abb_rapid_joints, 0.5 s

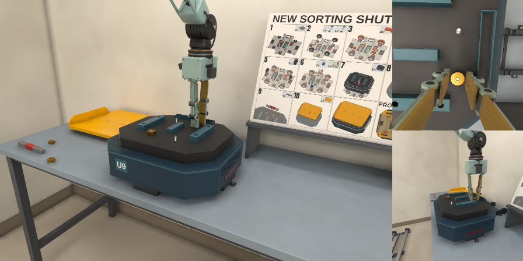R joints 3 51 79 0 50 94, 948 -52 187, 0 0 -100, 99 -12 0, 36. Torso joints 167. Base. Camera 52 -495 510, 84 42 -34, 46 -89 3
MoveAbsJ [3.2,50.6,79.4,-0.1,50.0,93.6], vmax, fine, tool0;
g_MoveTo 36.1;
Set_torso [167.5];
Set_base [0.0,0.0,0.0];

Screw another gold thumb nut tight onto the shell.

MoveAbsJ [3.2,50.5,79.5,0.0,49.8,46.8], vmax, fine, tool0;
